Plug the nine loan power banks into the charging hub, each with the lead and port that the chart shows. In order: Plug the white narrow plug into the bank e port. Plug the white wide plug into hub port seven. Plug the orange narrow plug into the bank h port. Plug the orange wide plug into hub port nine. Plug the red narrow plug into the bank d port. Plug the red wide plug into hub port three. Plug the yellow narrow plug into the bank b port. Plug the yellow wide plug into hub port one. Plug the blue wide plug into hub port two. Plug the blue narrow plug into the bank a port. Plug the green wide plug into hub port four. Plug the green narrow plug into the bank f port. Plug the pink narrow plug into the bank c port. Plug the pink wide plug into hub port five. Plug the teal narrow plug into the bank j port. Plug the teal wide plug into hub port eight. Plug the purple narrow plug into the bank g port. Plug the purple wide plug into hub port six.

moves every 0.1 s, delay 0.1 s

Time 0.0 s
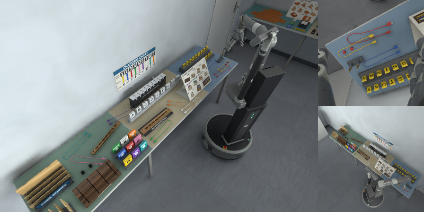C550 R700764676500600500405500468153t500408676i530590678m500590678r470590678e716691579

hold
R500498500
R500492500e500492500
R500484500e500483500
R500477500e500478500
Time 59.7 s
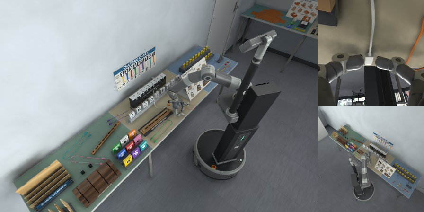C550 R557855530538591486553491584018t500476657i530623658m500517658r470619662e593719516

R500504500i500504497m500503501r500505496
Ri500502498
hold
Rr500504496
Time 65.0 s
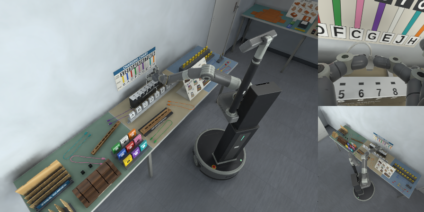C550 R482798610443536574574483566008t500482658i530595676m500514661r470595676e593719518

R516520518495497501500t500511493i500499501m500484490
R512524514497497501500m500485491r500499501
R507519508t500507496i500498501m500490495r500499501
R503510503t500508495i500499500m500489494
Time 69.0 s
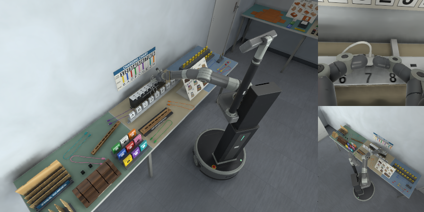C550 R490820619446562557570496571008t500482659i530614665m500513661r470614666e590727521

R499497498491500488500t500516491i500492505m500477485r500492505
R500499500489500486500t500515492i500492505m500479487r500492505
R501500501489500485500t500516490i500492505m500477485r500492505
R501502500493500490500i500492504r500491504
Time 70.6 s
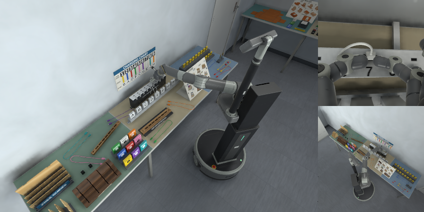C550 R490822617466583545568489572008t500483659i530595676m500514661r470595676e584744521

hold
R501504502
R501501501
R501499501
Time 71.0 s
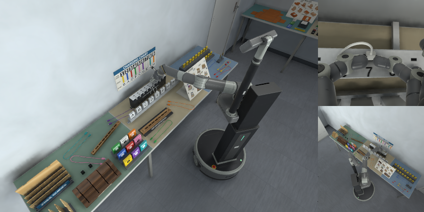C550 R490822618466582546569489572008t500483659i530595676m500514661r470595676e584745520

R501498500
R501498500
hold
Rt500512493i500499500m500481489r500498501
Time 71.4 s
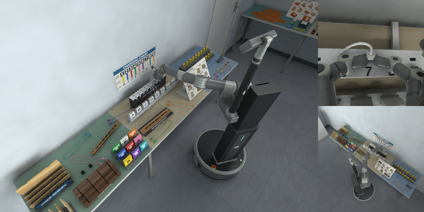C550 R490821618466582545569489571008t500483659i530595676m500514662r470595676e584744520

Rt500509495i500497501m500487492r500497502
Rt500508496i500498501m500487493r500498501
Rt500507496i500503499m500489494r500503499
Rt500503497i500516492m500496496r500516491
Rt500498499i500527483m500503498r500524486
Rt500497499i500522486m500505499r500519489
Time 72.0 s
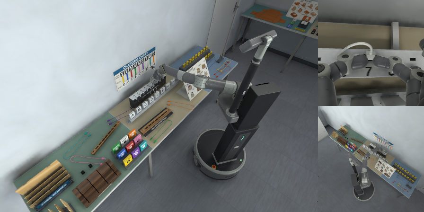C550 R490821618466582545569489571008t500482659i530597675m500514661r470598675e585744520

Rt500496499i500516489m500505499r500516489
Rt500497500i500509493r500511491
Rt500499500i500506495m500501500r500507494
hold
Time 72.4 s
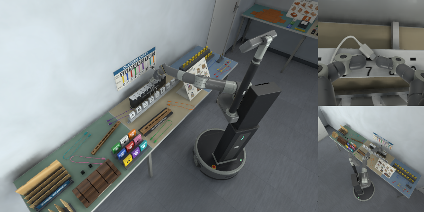C550 R490821618466583545569489571016t500479658i530622659m500518660r470621661e585744520

Ri500503497
hold
R501498501
R501497500
R500497500i500504496
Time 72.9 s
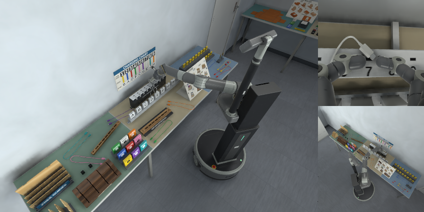C550 R490821618466582545569489571016t500479658i530622659m500519660r470624657e585744520

hold
hold
hold
R500499500499498500500t500499500m500501500
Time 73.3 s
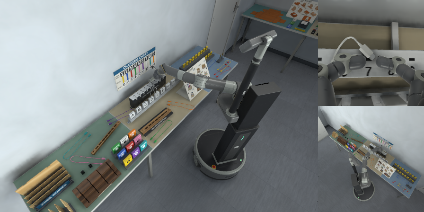C550 R490820618466583545569489571016t500479658i530622659m500519660r470624657e585743520

R497496502496492497500t500493500m500507500
R494492505492486494500
R495492506491478493500
R497495505491473494500
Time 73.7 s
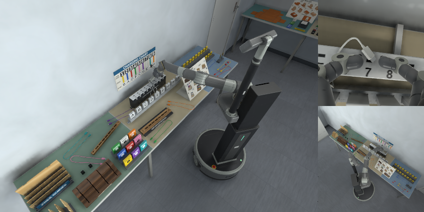C550 R488818619465588534557491582027t500474658i530622659m500524660r470624657e586742529

R496497504493473497500t500499500
R494499505495477499500
R496500503497486500500
hold
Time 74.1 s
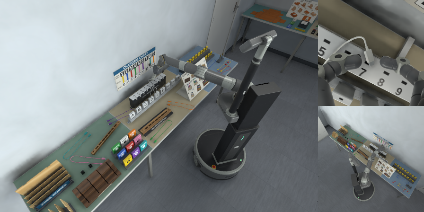C550 R486818620461591513524496597030t500472658i530622659m500525660r470624657e590744549

hold
hold
R498506501t500501500i500503497
R496511501t500503499i500502498m500496499r500499500
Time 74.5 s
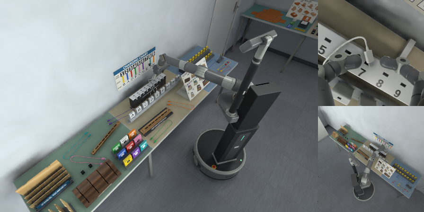C550 R486818620461591512522497598030t500472658i530622659m500525660r470624657e591745551

R497513500t500502500i500503497m500498500r500500499
R499513500t500503499i500502498m500496498r500499500
R499510500t500501500i500504497m500500501r500502499
R500509500i500503497m500497499r500500501
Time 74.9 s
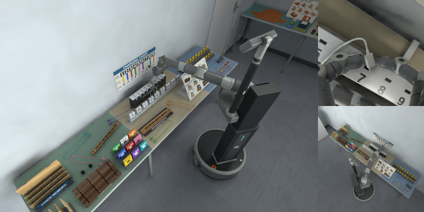C550 R485824620461591512522497598025t500475657i530621660m500522659r470623657e591749553

R500507500t500503499i500499501m500494498r500496504
R500504500t500500501i500502498m500501500r500499500
Rr500501499
Rt500499501m500504502
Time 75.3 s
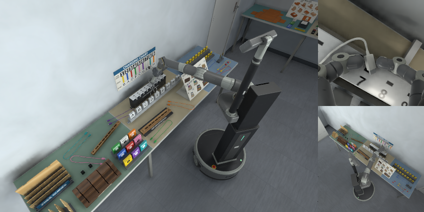C550 R485826620461591512522497598021t500476657i530623659m500520659r470622659e591751553

Ri500503497
Rt500498500
Rt500504500i500503497m500496500
Rt500505500m500495500
Rm500495500
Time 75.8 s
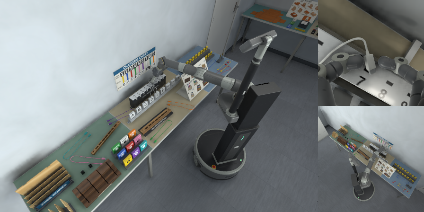C550 R485826620461591512522497598022t500477658i530622660m500521660r470625657e591751553

Rm500495500
Rt500498500m500495500
Rt500501499i500502498m500495498r500498502
Ri500501499m500496497r500496504
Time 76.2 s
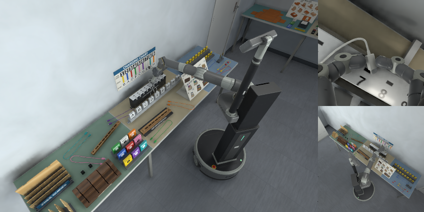C550 R485826620461591512522497598015t500479658i530621660m500517661r470625657e591751553

Rt500504499i500499500m500496498
hold
Ri500501499r500498502
Rt500503499
